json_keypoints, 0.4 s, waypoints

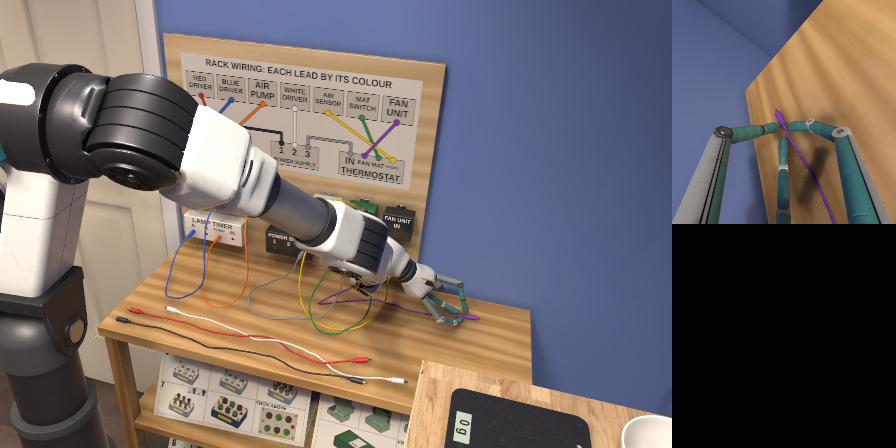R 600 -674 765, 24 -71 -67, -22 63 -75, 17, tips 0 -14 200, 13 7 200, -15 7 199. Base. Camera -521 -507 1629, 86 12 -50, 17 -99 4
{"arm": {"points": [570.5, -589.5, 845.1, 603.7, -685.9, 779.1, 595.6, -662.6, 751.4], "thumb": [0.0, -13.9, 199.9], "index": [13.1, 6.8, 199.6], "middle": [-14.5, 7.0, 199.2]}, "base": [0.0, 0.0, 0.000]}

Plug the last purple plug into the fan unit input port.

{"arm": {"points": [570.0, -589.9, 841.0, 601.7, -681.2, 769.1, 597.0, -667.7, 753.1], "thumb": [0.0, -3.9, 199.9], "index": [5.0, 2.8, 199.5], "middle": [-8.4, 4.3, 200.1]}, "base": [0.1, 0.1, 0.000]}
